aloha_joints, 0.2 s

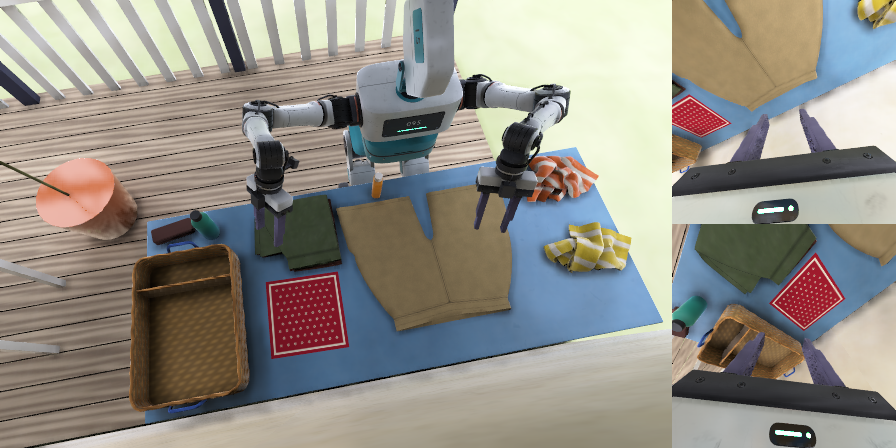R joints 150 57 -117 72 -85 104 -117, 487 -500 344, 36 -21 -91, 80 58 18, 71. L joints 130 20 -92 68 104 -93 29, 568 97 349, 46 -9 -88, 33 94 7, 57. Torso joints 228. Base. Camera 873 -349 1296, -37 3 -93, 16 99 -3
[2.277, 0.351, -1.611, 1.182, 1.816, -1.617, 0.512, 0.45, 2.621, 0.989, -2.038, 1.263, -1.484, 1.824, -2.034, 0.55, 0.228, 0.000, 0.000, 0.000]

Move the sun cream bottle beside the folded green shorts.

[2.264, 0.374, -1.592, 1.196, 1.844, -1.647, 0.434, 0.45, 2.627, 0.991, -2.030, 1.311, -1.434, 1.885, -1.835, 0.55, 0.228, 0.000, 0.000, 0.000]
